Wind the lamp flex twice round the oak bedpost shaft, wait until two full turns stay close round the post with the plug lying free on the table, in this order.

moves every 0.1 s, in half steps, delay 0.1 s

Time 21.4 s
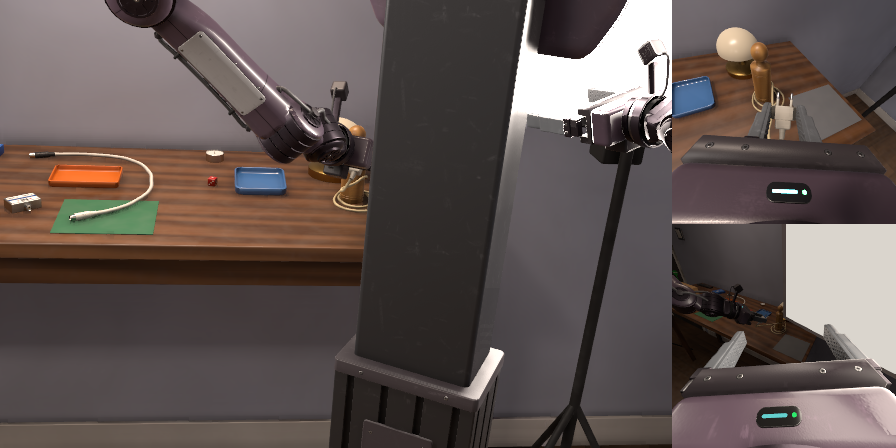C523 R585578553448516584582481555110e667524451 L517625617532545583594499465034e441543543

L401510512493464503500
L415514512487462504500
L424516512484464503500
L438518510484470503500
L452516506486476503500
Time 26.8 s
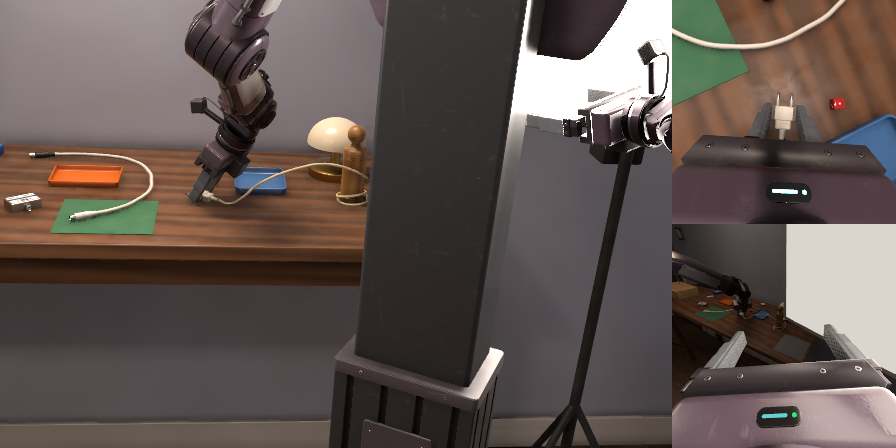C523 R584578553448516584582481555110e667524451 L447655642455587520540500592034e468563552

hold
L501500497500500500514
L501500497500500500507
hold
hold
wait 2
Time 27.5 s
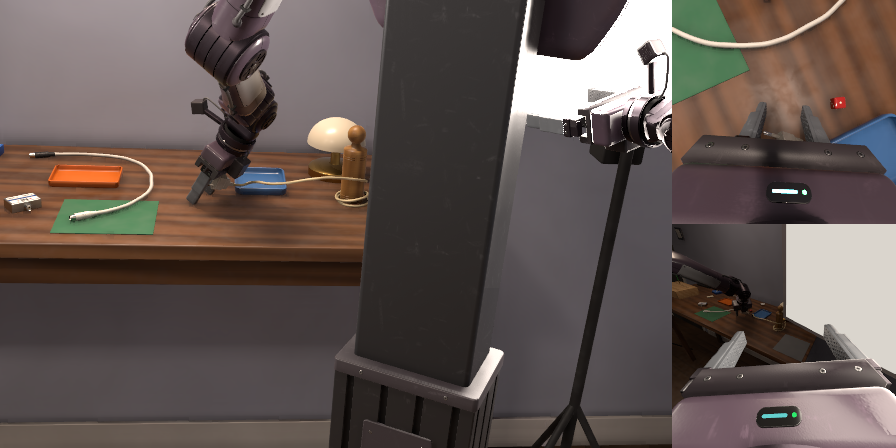C523 R585578553448516584582481555110e667524451 L448656641454587520540500592048e468563552

hold
hold
hold
hold
hold
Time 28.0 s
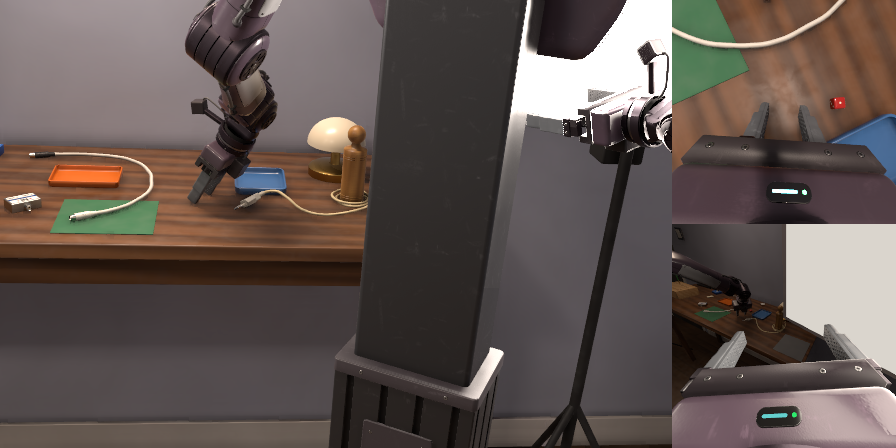C523 R585578553448516584582481555110e667524451 L448656642454587520540500592041e468563552

L499498498
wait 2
L499492498500500500523
L501484497
L500470496500504500500
L501458493500508500500e484500472
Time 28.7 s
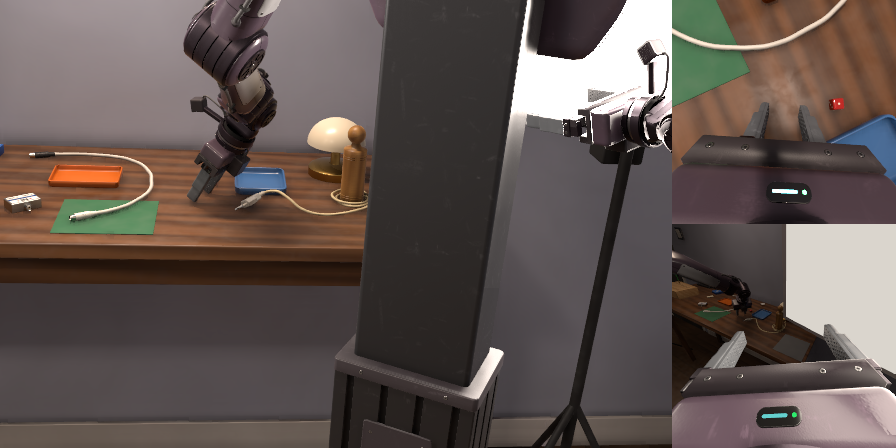C523 R585578553448516584582481555110e667524451 L447654642455587520540500592041e468563551

L500452491501516502500e480498463
L504452489503524501500e470494457
L504452489503530501500
L505454487500534500500
L504454485500534500500
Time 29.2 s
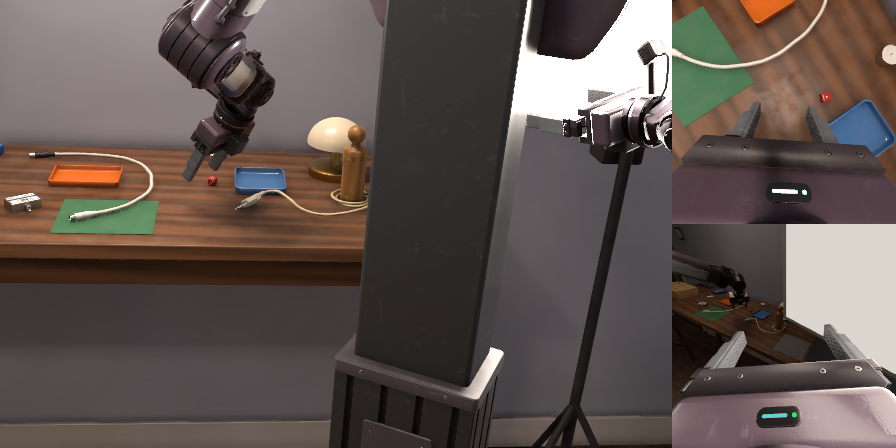C523 R585578553448516584582481555110e667524451 L448642640458586529556499583064e460562540

L505454482501534502500
L506456479501534502500
L507458477500532500500
L506458475502532499500
L506460475503534501500e479478457
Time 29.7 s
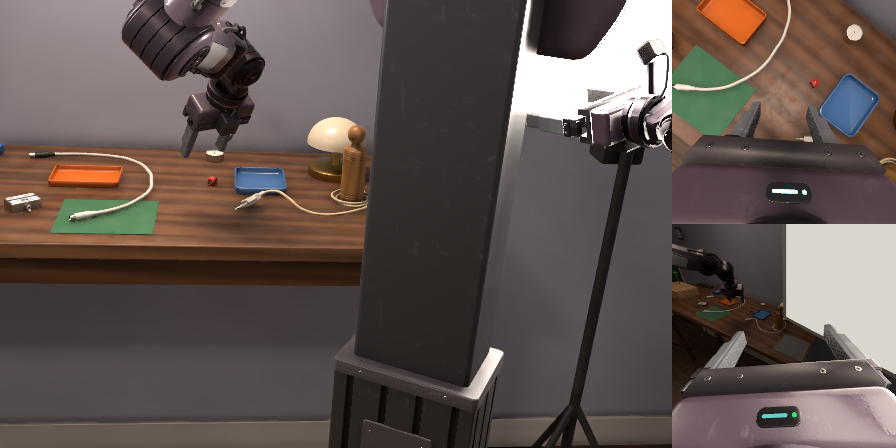C523 R584578553448516584582481555110e667524451 L450630635469586541580500561064e452556528

L507462472501534502500
L508462471500532500500
L507466474500528500500
L504476480500522500500
L503486488500514500500
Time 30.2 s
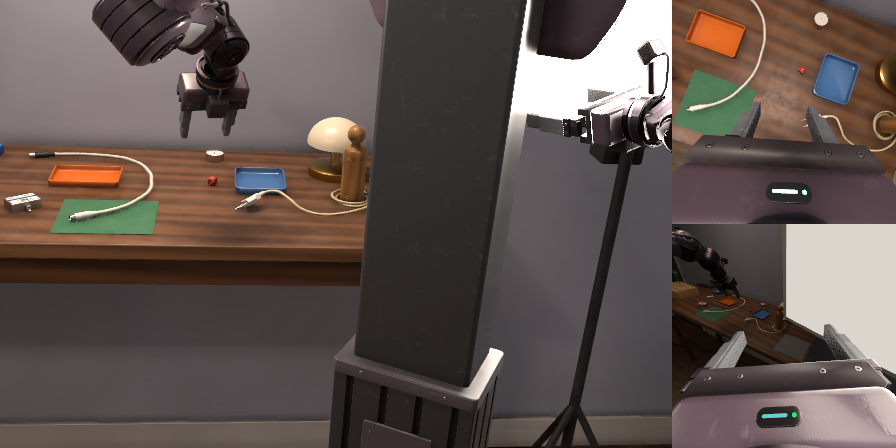C523 R584578553448516584582481555110e667524451 L452620628482585549594500534064e446549517

L502492495
hold
hold
hold
hold
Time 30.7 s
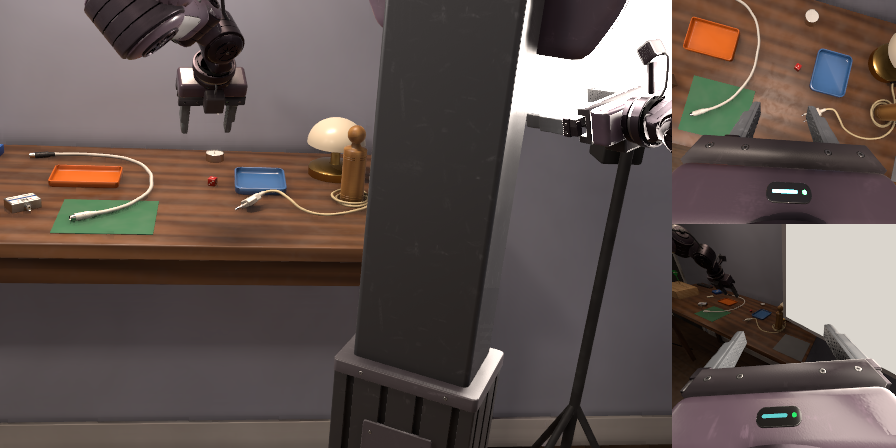C523 R585578553448516584582481555110e667524451 L452618627485585550596500528064e445548516

hold
hold
hold
hold
hold
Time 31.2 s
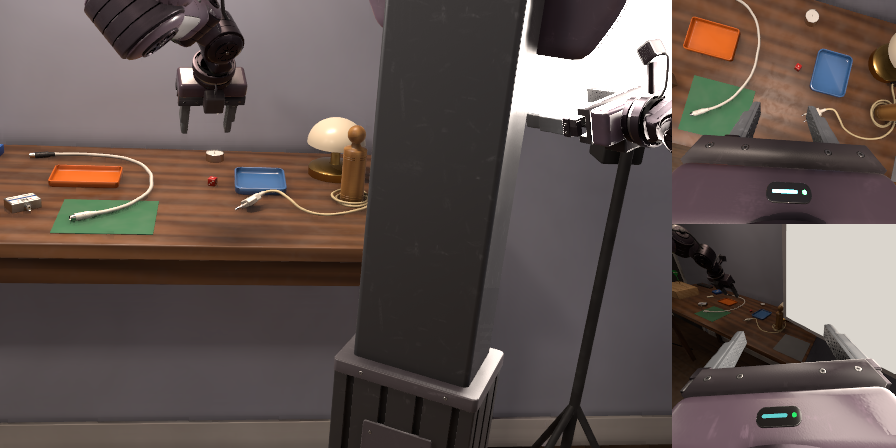C523 R584578553448516584582481555110e667524451 L452618627485585550596500528064e445548516

hold
hold
hold
hold
hold
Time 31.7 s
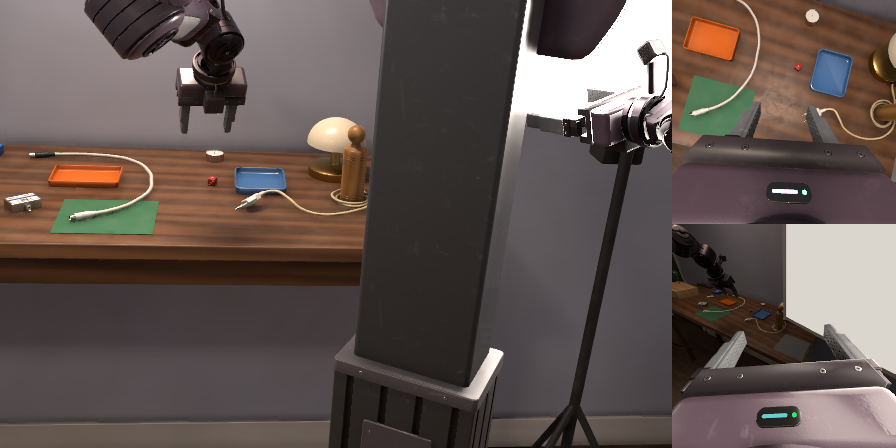C523 R585578553448516584582481555110e667524451 L452618627485585550596500528064e445548516

hold
hold
hold
hold
hold
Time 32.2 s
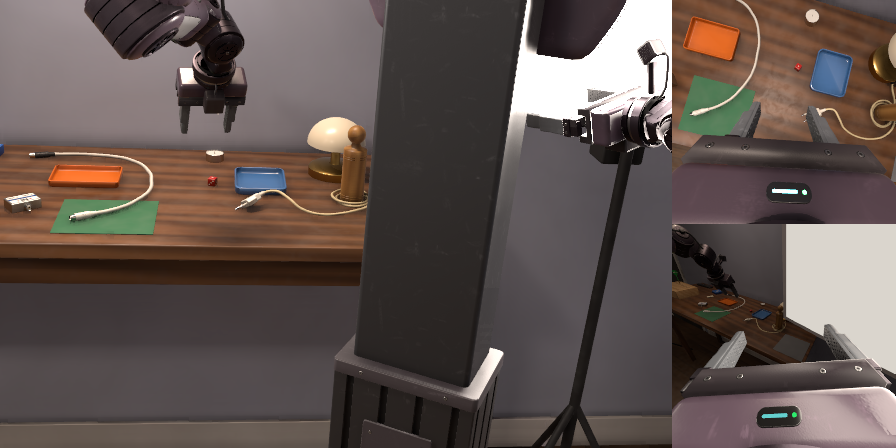C523 R585578553448516584582481555110e667524451 L452618627485585550596500528064e445548516

hold
hold
hold
hold
hold
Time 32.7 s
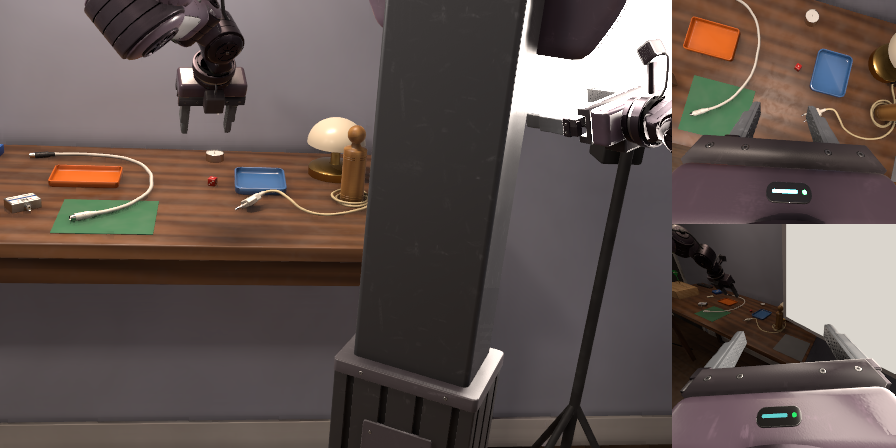C523 R585578553448516584582481555110e667524451 L452618627485585550596500528064e445548516

hold
hold
hold
hold
hold
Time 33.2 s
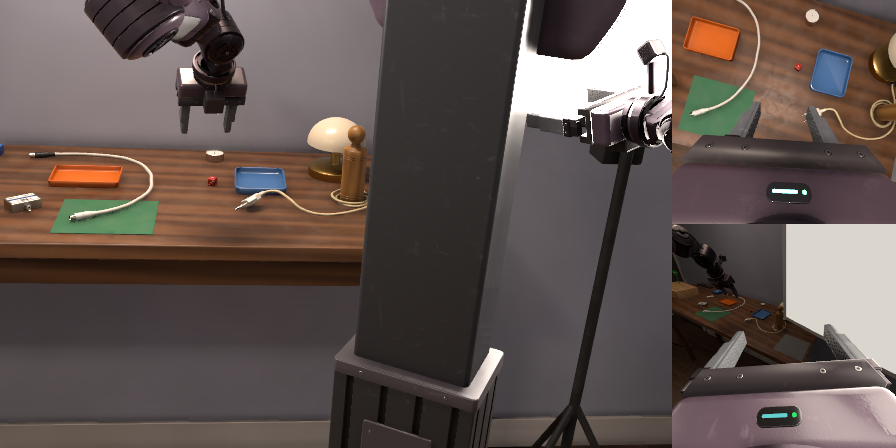C523 R585578553448516584582481555110e667524451 L452618627485585550596500528064e445548516

hold
hold
hold
hold
hold
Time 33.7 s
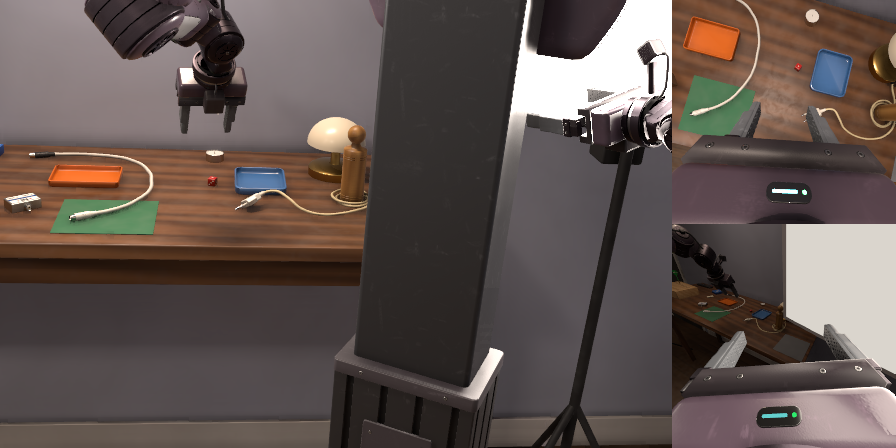C523 R585578553448516584582481555110e667524451 L452618627485585550596500528064e445548516

hold
hold
hold
hold
hold
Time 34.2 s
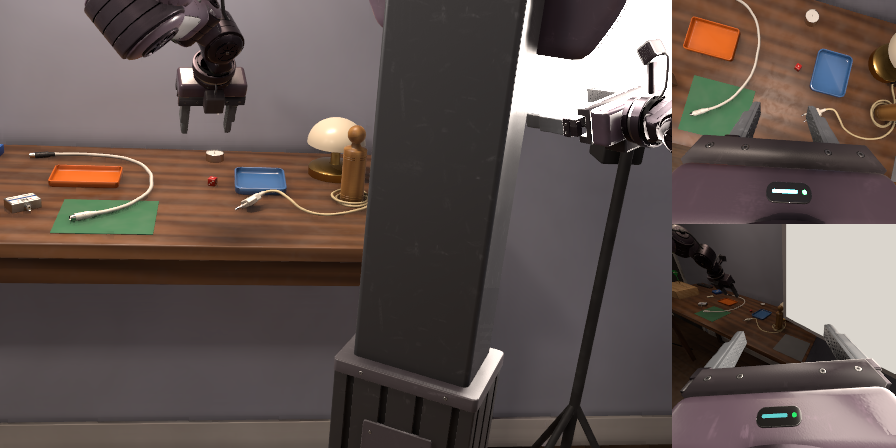C523 R585578553448516584582481555110e667524451 L452618627485585550596500528064e445548516

done
